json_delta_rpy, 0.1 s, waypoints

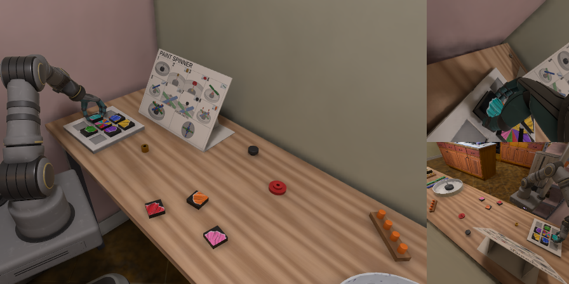R 318 452 875, -3 -9 -100, 97 25 -6, 43, tips 12 11 104, 18 67 105, 3 67 105. Base. Camera 139 -712 1556, 44 67 -60, 85 -53 2

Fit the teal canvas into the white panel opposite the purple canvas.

{"arm": {"position": {"x": 0.6, "y": 0.7, "z": -3.2}, "rotation": {"roll": 1.6, "pitch": -1.0, "yaw": 0.0}, "grip": 0.36, "thumb": {"thumb_x": 1.1, "thumb_y": 16.1, "thumb_z": -2.1}, "index": {"index_x": 0.2, "index_y": -10.0, "index_z": -1.2}, "middle": {"middle_x": 0.3, "middle_y": -6.4, "middle_z": -0.9}}, "base": {"forward": 0.2, "left": 0.5, "turn_left": 0.0}}
